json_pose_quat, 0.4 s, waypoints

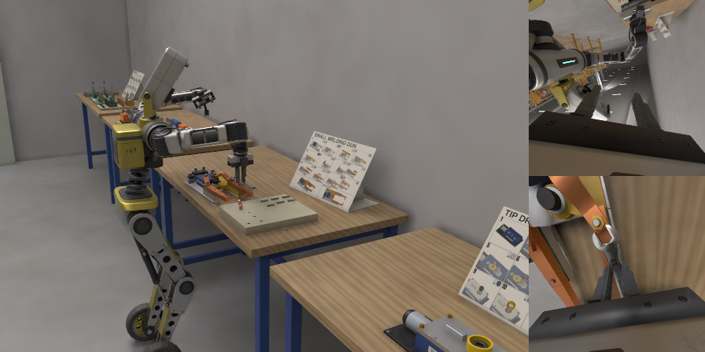R 408 -126 937, 0 0 -100, 99 13 0, 18. L 354 216 1244, -20 -98 -6, 88 -21 43, 56. Base. Camera -375 -2223 1664, 38 88 -30, 92 -39 0
{"right": {"position": [0.408, -0.126, 0.937], "rotation": [0.001, -0.661, -0.750, -0.002], "gripper": 0.018}, "left": {"position": [0.354, 0.216, 1.244], "rotation": [0.539, 0.652, 0.327, -0.422], "gripper": 0.056}, "base": [0.000, 0.000, 0.000]}

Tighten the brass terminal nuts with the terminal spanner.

{"right": {"position": [0.405, -0.120, 0.937], "rotation": [-0.003, -0.665, -0.746, 0.001], "gripper": 0.000}, "left": {"position": [0.354, 0.216, 1.243], "rotation": [0.538, 0.652, 0.327, -0.422]}}
